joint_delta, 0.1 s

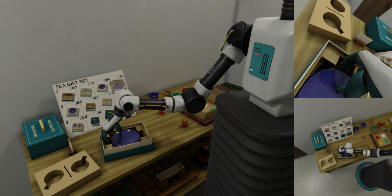R joints 26 10 73 12 -70 -6, 555 -304 54, -14 -1 -99, 99 5 -14, 33, tips 15 23 124, 24 71 125, 7 71 125, -10 43 60, -21 39 54. Torso joints 437. Base. Camera 578 535 673, -20 -88 -43, -97 24 -3

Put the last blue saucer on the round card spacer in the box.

R472506533509530503501t500501501i499499501m498502500r500497504l500500502 B500500500
